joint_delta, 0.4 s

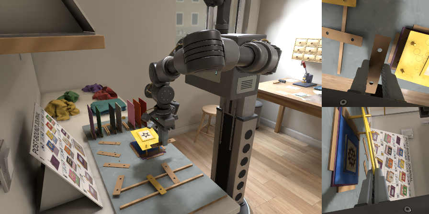R joints 24 36 -99 123 59 -19 96, 412 -64 899, 82 57 -9, 0 16 99, 1. L joints 101 18 -113 117 -68 0 7, 441 131 931, 0 0 -100, 0 -100 0, 23. Torso joints 763. Base. Camera 790 785 1371, -43 -83 -36, -88 47 -1

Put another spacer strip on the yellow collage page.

R499497500487495493491499 L500500500500500500500477 B500500500
